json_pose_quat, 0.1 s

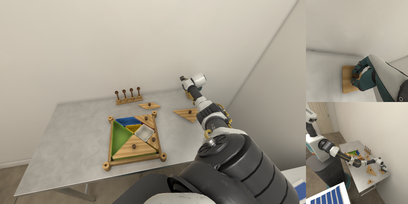R 401 -743 887, 0 0 -100, 44 -90 0, 14, tips 15 29 125, 24 56 126, 6 59 126, -10 40 66, -21 39 60. Base. Head -40 46. Camera 54 -59 1530, 53 -44 -72, -64 -77 0
{"arm": {"position": [0.401, -0.743, 0.887], "rotation": [0.001, -0.974, -0.225, 0.001], "gripper": 0.014, "thumb": [0.015, 0.029, 0.125], "index": [0.024, 0.056, 0.126], "middle": [0.006, 0.059, 0.126], "ring": [-0.010, 0.040, 0.066], "little": [-0.021, 0.039, 0.060]}, "base": [0.000, 0.000, 0.000], "head": [-0.698, 0.803]}

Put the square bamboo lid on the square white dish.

{"arm": {"gripper": 0.000, "thumb": [0.016, 0.042, 0.122], "index": [0.023, 0.053, 0.124], "middle": [0.005, 0.052, 0.123], "ring": [-0.010, 0.040, 0.063], "little": [-0.020, 0.039, 0.057]}}
